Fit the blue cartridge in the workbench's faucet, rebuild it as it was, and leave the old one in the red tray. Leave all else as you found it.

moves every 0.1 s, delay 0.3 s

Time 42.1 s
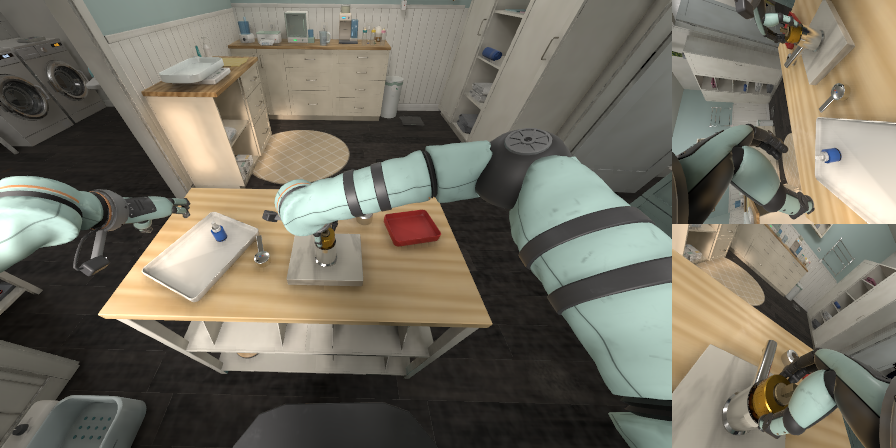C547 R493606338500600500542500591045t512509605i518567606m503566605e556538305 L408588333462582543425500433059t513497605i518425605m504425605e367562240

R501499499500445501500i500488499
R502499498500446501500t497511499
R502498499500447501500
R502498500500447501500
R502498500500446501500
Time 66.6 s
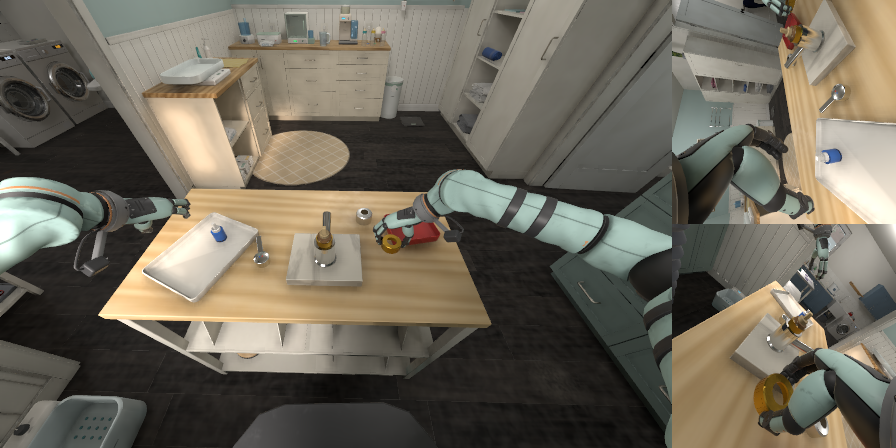C547 R535615338500600500404500528042t513512604i518566605m504565605e611564283 L408588333462582543425500433059t513497605i518425605m504425605e366562240

R500519499
R500512499
R500505499
hold
Rt500510499i500493499
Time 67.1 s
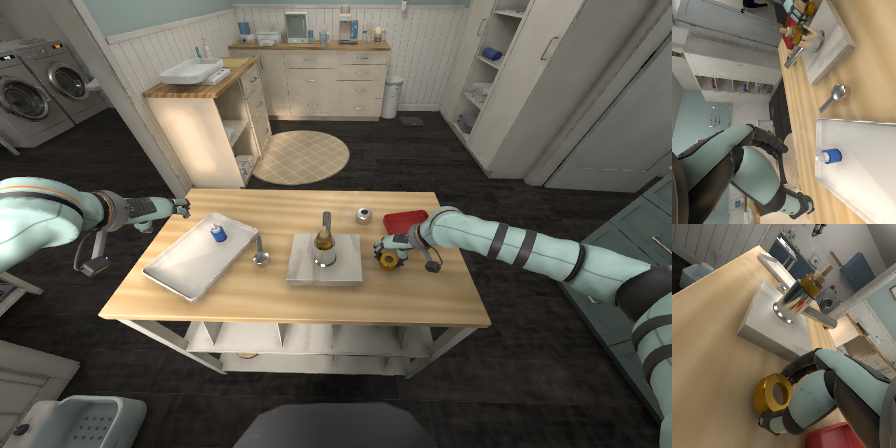C547 R536632337500600500412500547042t513512604i518566605m504565605e610572280 L408588333462582543425500433059t513497605i518425605m504425605e366562240

Rt500503500i500498500m500499500
Rt500499500i500501500m500501500
Rt500499500i500501500m500502500
Rt500498500i500502500m500502500
Rt500498500i500502500m500503500
Rt500495500i500505500m500506500
Rt500496500
Rm500504500
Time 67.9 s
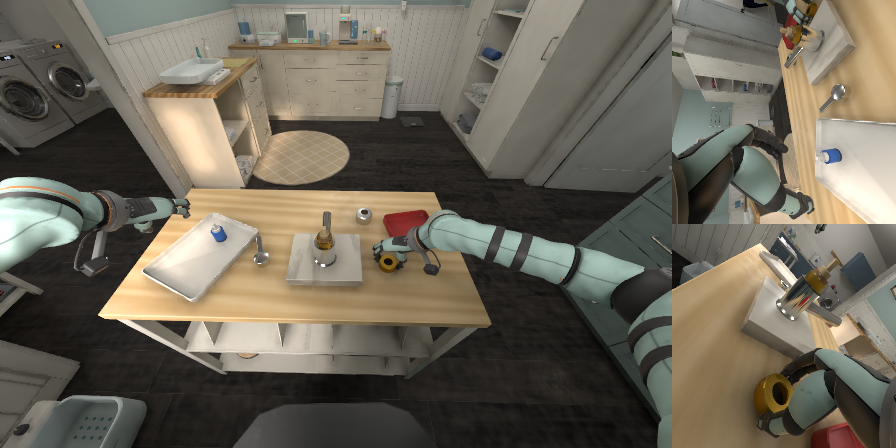C547 R536635337500600500412500547046t513509604i518569605m504567605e610573280 L408588333462582543425500433059t513497605i518425605m504425605e366562240

Rt500499500
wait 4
R500499499t500501500
hold
hold
R500486499
R499473499t500501500i500499500
R498466499500499501500m500499500
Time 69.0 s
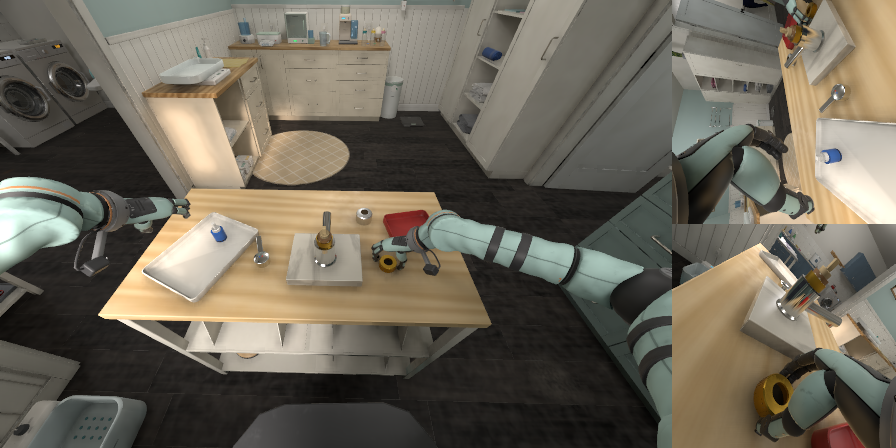C547 R536635337500600500412500547055t513505604i518573605m504573605e610573280 L408588333462582543425500433059t513497605i518425605m504425605e366562240

R497462499500498500500t500503500i500497500m500497500
R495455499500496500500t500504500m500499500
R493448500500495500500t500502500m500498500
R489445500499495500500t500502500i500498500
R484446499499494500500t500506500i500495500m500497500
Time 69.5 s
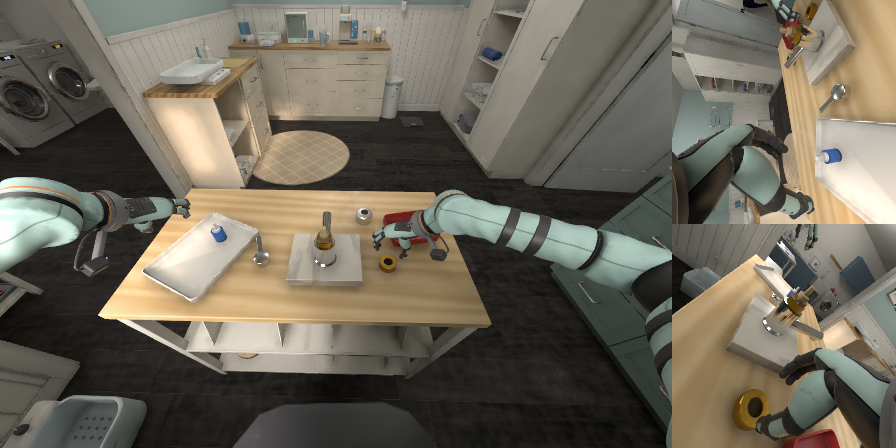C547 R535621337500600500411500546053t513506604i518572605m504572605e612566281 L408588333462582543425500433059t513497605i518425605m504425605e366562240

R474452500500494500500t499500500i500499500m500499500
R464461500500494501500t500504500i500497500m500498500
R454475500500494501500t500501500i500499500m500498500
R448487501500494500500t500502500i500498500m500499500
R448494501500495500500t500507499i500495499m500497499
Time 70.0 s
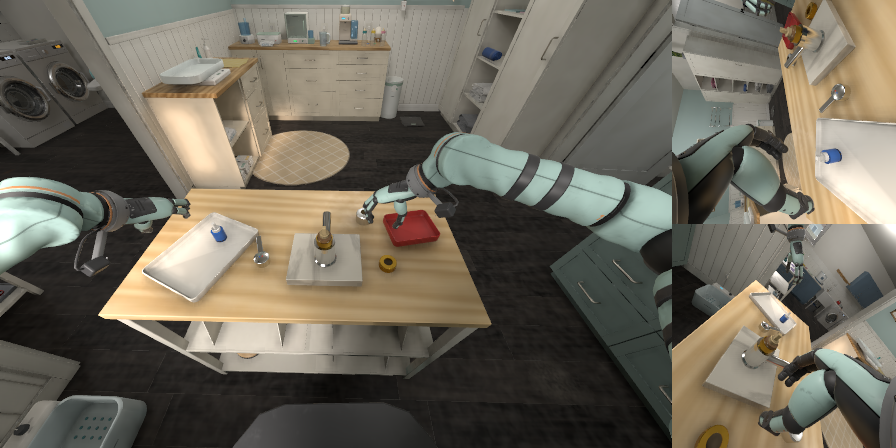C547 R524591338500600500406500535045t513511605i518568605m504569605e607552287 L408588333462582543425500433059t513497605i518425605m504425605e366562240

R451498500500496500500t500501500i500499500m500499500
R462499499501497501500t500499500m500498500
R475499499501498501500
R489499499
R498499499
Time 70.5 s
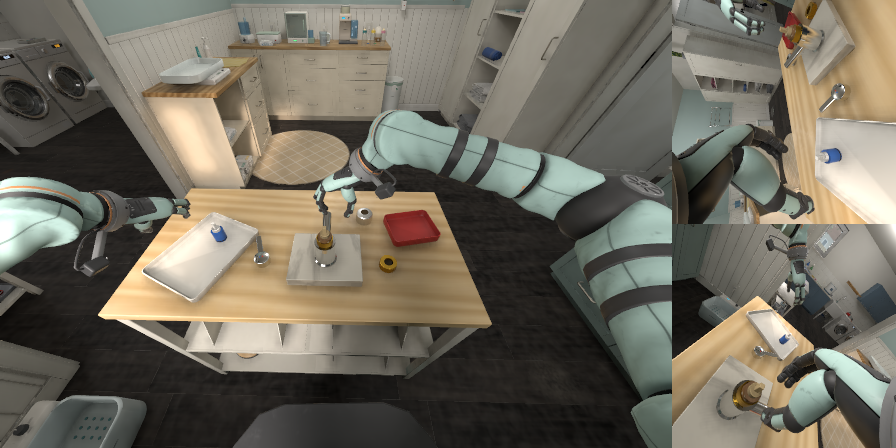C547 R497586338501600499403501525037t513515604i518564605m504567605e587550300 L408588333462582543425500433059t513497605i518425605m504425605e366562240

hold
hold
hold
R501511499501499503500
R502524498501499505500
R503528498501500504500e506519497
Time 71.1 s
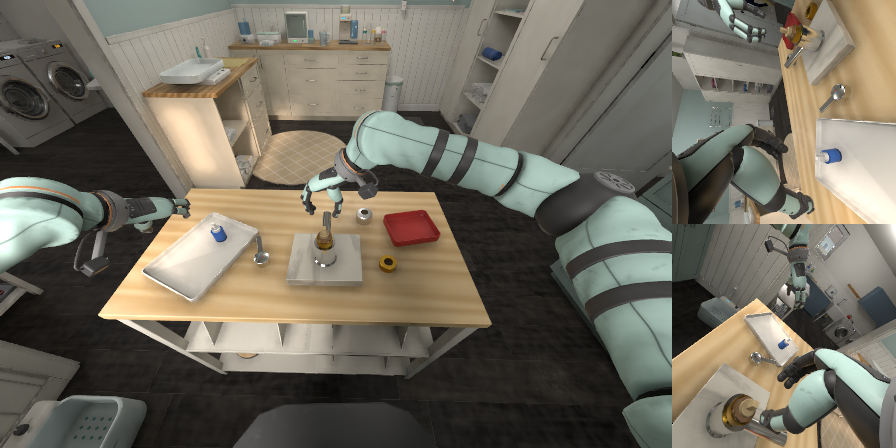C547 R492586339500600500403500524039t513513604i518565605m504566605e581550302 L408588333462582543425500433059t513497605i518425605m504425605e366562240

R502526499501500502500t500503500i500497500m500498500e502516498
R501524499t500508500i500492500m500492500
R500521499t500512500i500488500m500488500
R500512499t500511500i500488500m500488500
Rt500511500m500489500
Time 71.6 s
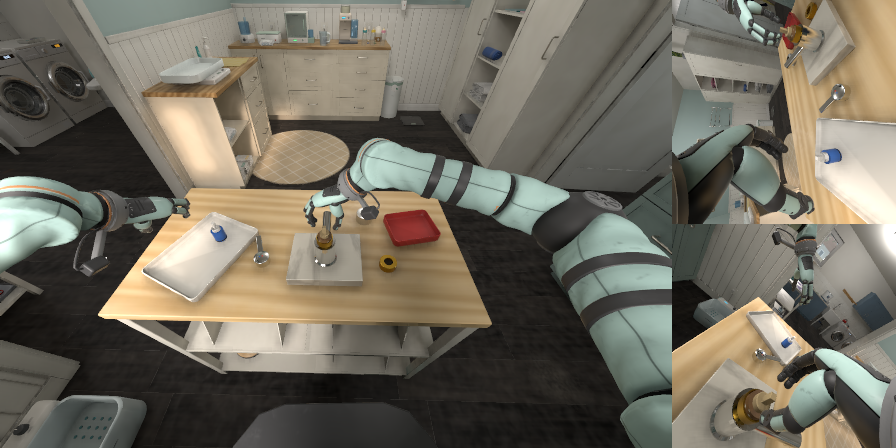C547 R493597338495600501403495524039t513513604i518565605m504566605e583558301 L408588333462582543425500433059t513497605i518425605m504425605e366562240

Rt500503499i500498499m500499499
Rt501508497i499495498m500498498
Rt502514495i499492497m500496497
Rt502516495i499490496m500494497
Ri499488496
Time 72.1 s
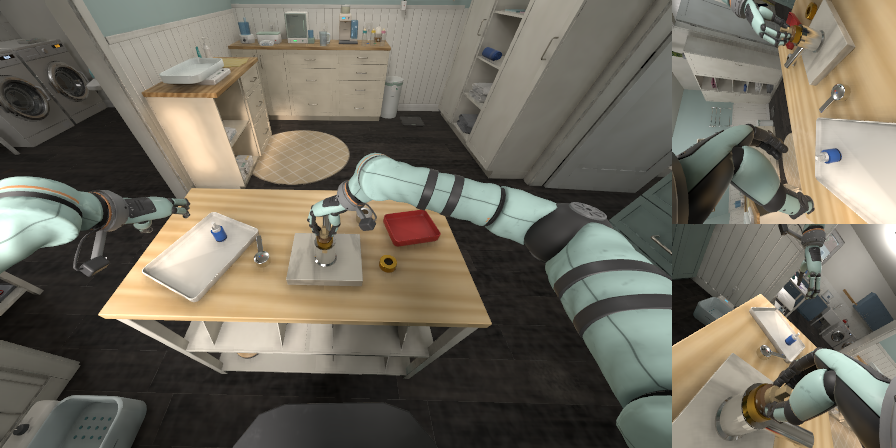C547 R492604339495600502403494523020t512522605i518554606m503555607e583562301 L408588333462582543425500433059t513497605i518425605m504425605e366562240

R501500499m500496499
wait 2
R501496499 L501500503500493498500
R501491499 L501502506499486496500t500498500i500502500m500502500
R501484500 L502504509498479494500t500495500i499504500
R501480499 L502506512498473492500t500499500i500502500e511517528
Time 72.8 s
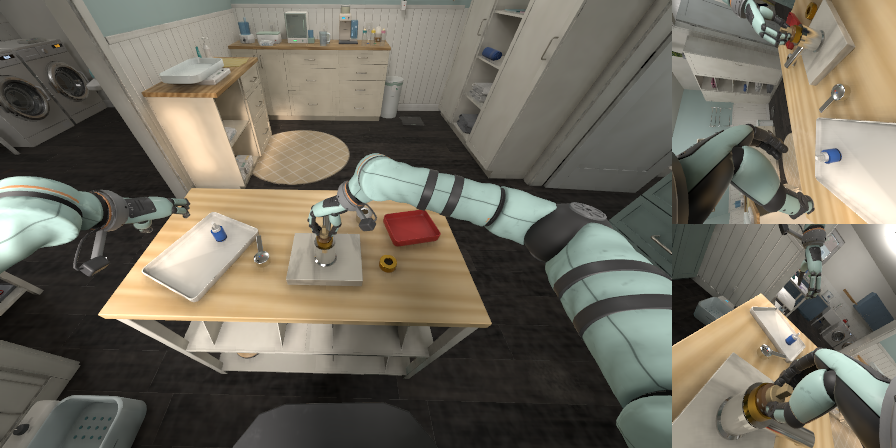C547 R492604339495600501403495523017t512523604i518554605m503553604e583562301 L408588333462582543425500433059t513497605i518425605m504425605e366562240

R501478499 L502507515498468491500t500497500i500503500m500502500
R503477500 L502508516498465491500t500488499i500508500m500505500
R515481506500503500500 L502508516498464490500t500499500i500501500m500500501
R529487512500505500500 L502508517499463490500t500490499i500507499m500505500
R541491517500507500500 L502509516501463491500t500502500i500499500m500502500
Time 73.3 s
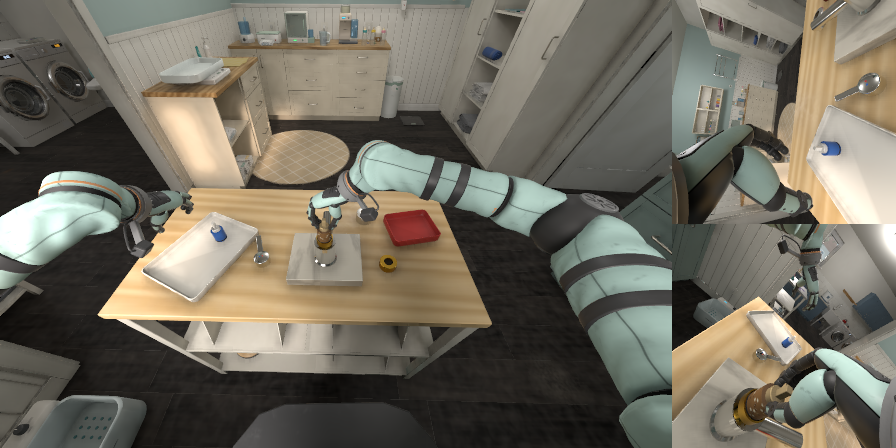C547 R492597338495600501403495523017t512523604i518554605m503552604e583557301 L408591337459588525455504411054t513494605i518428605m504427605e371568252

R549494522500509500500 L501509516502464491500t500501500i500501500
R552497523500510500500 L500509515504464491500t500503500i500498500m500501500
R552499524500510500500 L500509515505463491500t500501500i500501500m500502500
R551501524500509500500 L500509515506463492500i500501500
R551503523500509500500 L500510514507464493500t500499500
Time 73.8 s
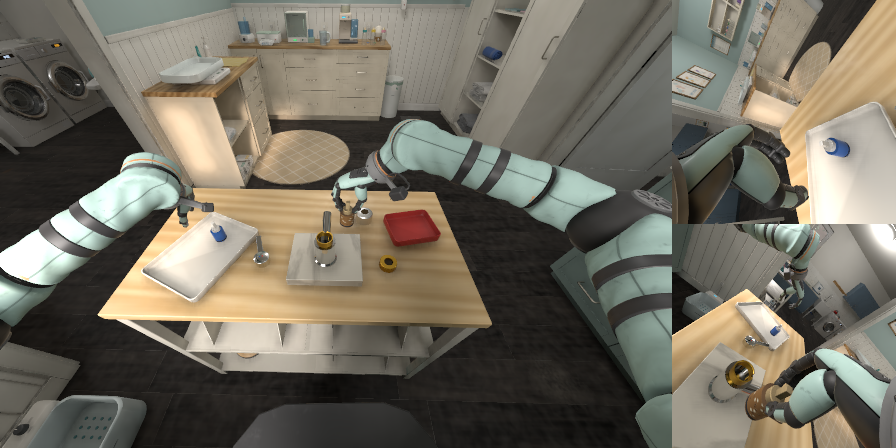C547 R509590346495600502406495534017t512523604i518554605m503552604e593554297 L408598347472596495531504405043t513487604i518433605m504431605e382574270

R551505523501510499500 L500510512507466494500t500495500i500502500m500501500
R551508523501511499500 L500509511507468494500t500499500i500500501
R548515522500511500500 L500507509506474495500i500500501
R544524520500511500500 L500505506505480496500i500499500
R533535515501511499500e501514497 L501502503503486498500i500500499
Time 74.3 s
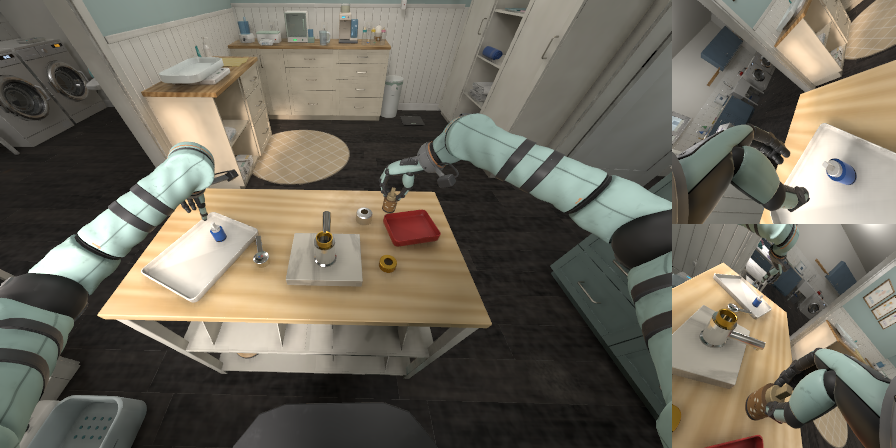C547 R535591359495600502413494549017t512523604i518554605m503552604e604555290 L408603355490599493582504442042t513488604i518434605m504433605e396578282

R522545510501511499500 L500501501502492499500
R513545506501508500500
R507539502500505500500 L500499498501499500500
R502529500500503499500 L500498498
R500521499
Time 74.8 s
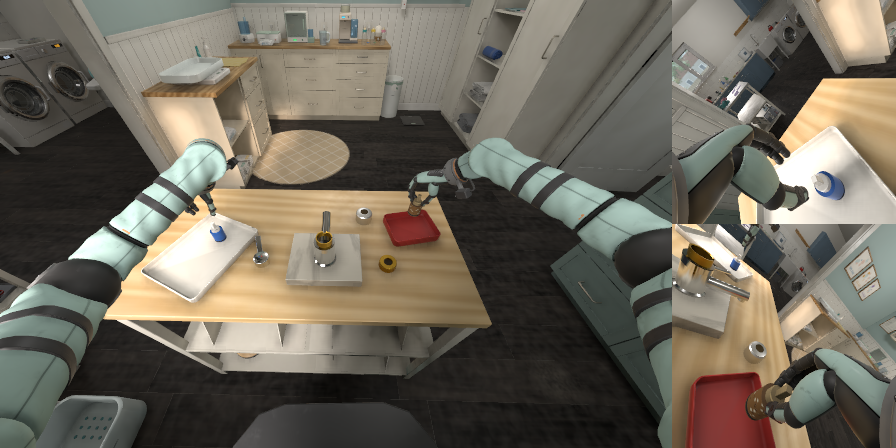C547 R559609371496600504426494567017t512523604i517554605m503552604e606562287 L409607360499600500598500480041t513487604i518434605m504434605e403578287

R499512498
R499504498
R499500499
Rt501512497i500492498m500498499
Rt500504499i500497499m500499500
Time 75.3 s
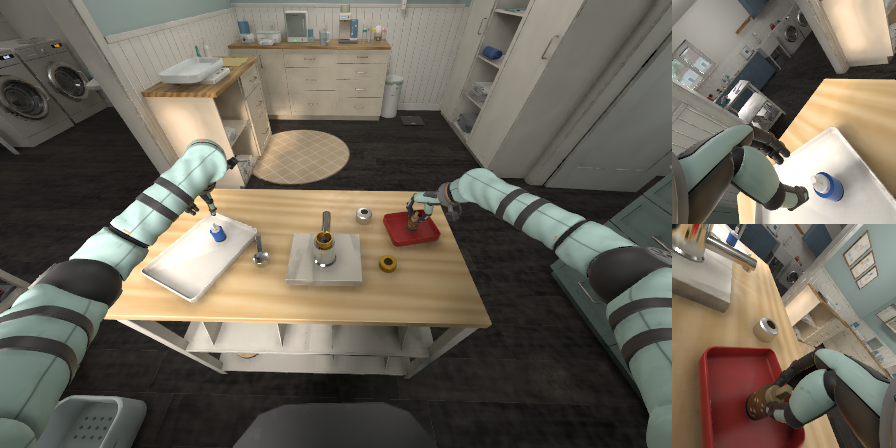C547 R561624372496600503430495571017t512523604i517554605m503552604e604570286 L409607360499600500598501481041t513487604i518434605m504434605e403578287

Rt500499500i500501500m500501500
Rt500498500m500501500
Rt500498500i500502500m500502500
Rt500497500i500502500m500503500
Rt500494500i500506500m500507500
Rt501491500i500508500m500509500
Rt501490500i500506500
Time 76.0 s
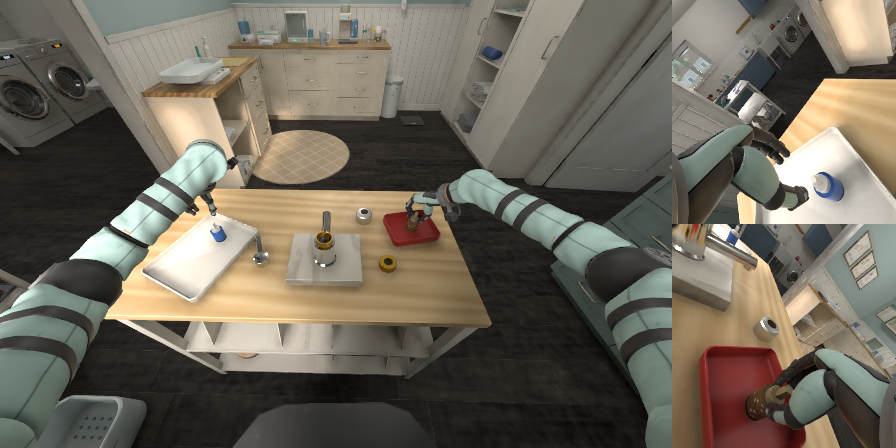C547 R561625372497600504430495571020t512522604i518555605m503554605e604570287 L409607360499600500598501481041t513487604i518434605m504434605e403578287

Rm500504501
Rt501495501i500501500
hold
Rt500501500
Rt500504500
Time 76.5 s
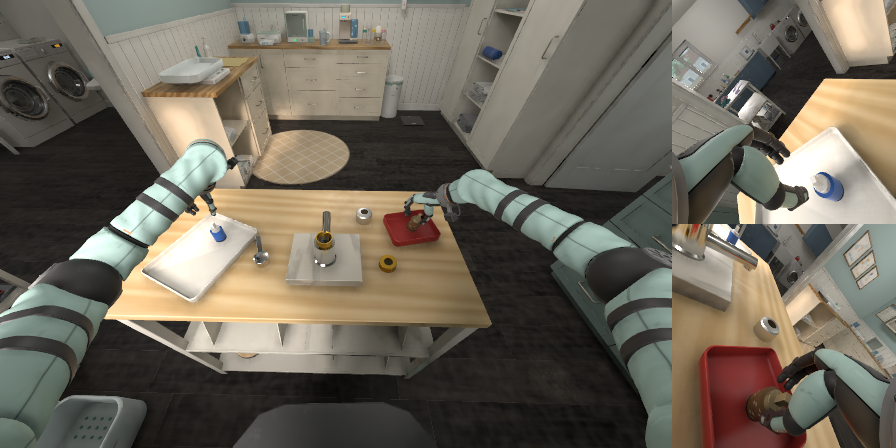C547 R561625372497600504430495571039t513512604i518563605m503563605e604570286 L409607360499600500598501481041t513487604i518434605m504434605e403578287

Rt499505500
hold
Rt500502500
hold
hold
hold
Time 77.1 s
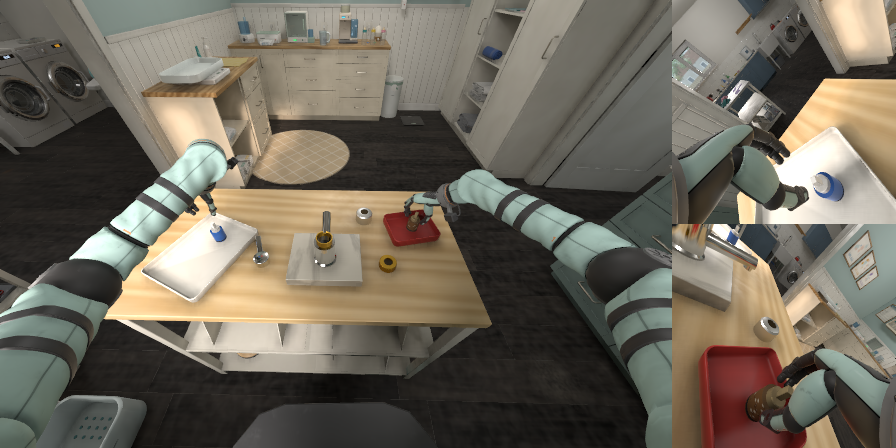C547 R561625372496600504430495571037t513514605i518564605m503564606e604570286 L409607360499600500598501481041t513487604i518434605m504434605e403578287

hold
R499498498 L500498498
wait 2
R500488498 L500499498500506500500
R500477498 L500500498500514500500
R500473498 L500501497500520500500
R500473498 L500502498501523500500
R500476498 L500502499501525501500
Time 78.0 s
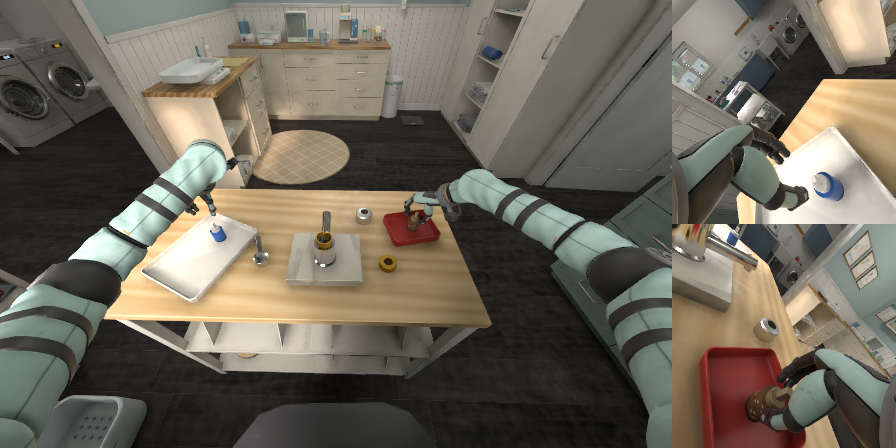C547 R561623371496600504430495571036t513515605i518564605m503564606e604569286 L409607360499600500597501477041t513487604i518434605m504434605e402579286

R500481498 L501501499500525501500
R500489499 L501501498500521500500
R500495499 L500501498501516500500
L499500499501511500500
R500499499 L500500499500508499500
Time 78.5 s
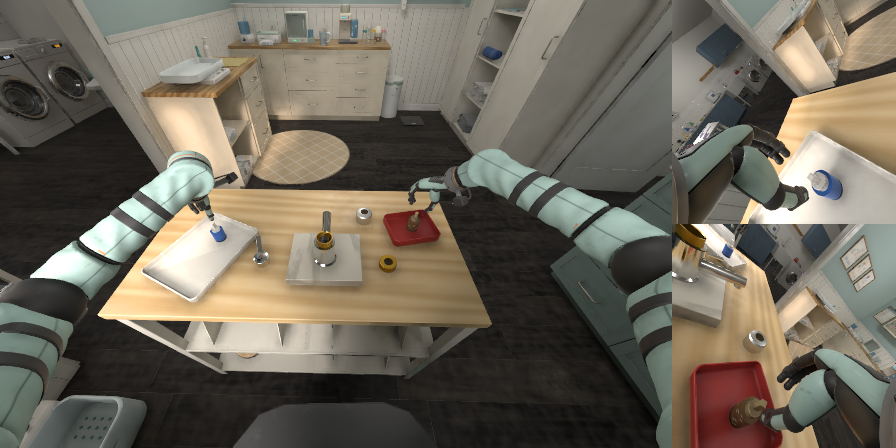C547 R561611371497600504430495571036t513515605i518564605m503564606e607563286 L409609360498600501579502438041t513487604i518434605m504434605e393579279

L500500499500508500500
L500500499500511500500
L500502499501516500500
L500503498501520500500
L500504498501524500500
